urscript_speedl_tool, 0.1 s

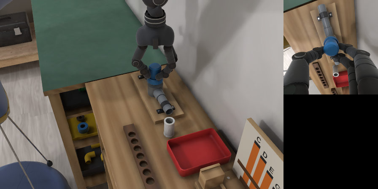R 24 577 766, 0 100 0, 100 0 -1, 22, tips 0 -25 176, 15 28 179, -15 11 173. Camera 1466, -2 66 75, 100 3 0

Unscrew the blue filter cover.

speedl(in_tool([0.001, -0.004, -0.003, 0.00, 0.00, 0.00]), a=5)
rq_move(244)
set_thumb([0.000, 0.000, 0.000])
set_index([0.000, 0.000, 0.000])
set_middle([0.000, 0.000, 0.000])
